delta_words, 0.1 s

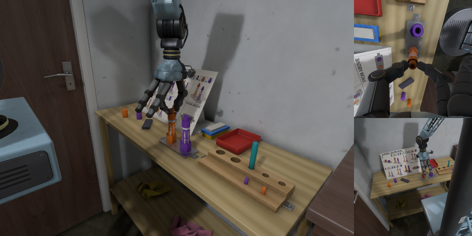R -17 226 694, 0 100 0, -73 1 -68, 19, tips 0 -23 175, 30 122 159, 0 20 178, -30 125 157. Camera 1179, 0 36 93, 100 -1 0

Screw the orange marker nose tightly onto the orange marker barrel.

R left 1 down 1 cw 20 close 16t500504499i500502498m500492497r500499501
